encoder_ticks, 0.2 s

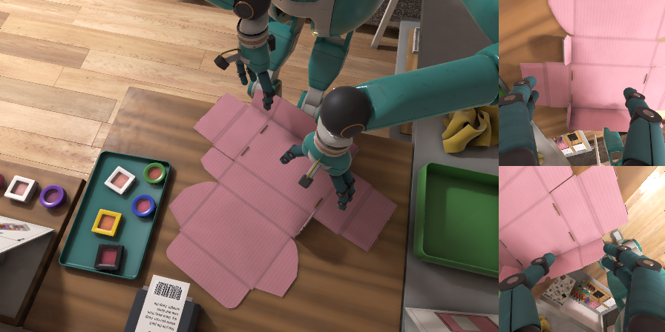R joints 114 39 -88 113 -89 70 44, 386 26 124, 7 10 -99, -57 -81 -12, 71, tips 0 -50 146, 12 40 147, -12 38 146. L joints 97 67 -75 97 -88 82 -49, 532 231 135, 7 -1 -100, -19 -98 -1, 126, tips 0 73 146, 12 -74 146, -12 -74 146. Torso joints 442. Base. Camera 822 241 817, -34 -19 -92, -46 89 -1
3343,2493,1046,3339,1032,2849,2544,71,0,-50,146,12,40,147,-12,38,146,3146,2813,1191,3153,1041,2979,1485,126,0,73,146,12,-74,146,-12,-74,146,442,0,0,2048

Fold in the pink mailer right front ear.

3355,2472,1027,3358,1018,2848,2775,52,0,-41,146,12,28,147,-12,26,146,3141,2803,1176,3263,1014,2962,1605,126,0,75,145,12,-73,147,-12,-73,146,441,0,0,2048
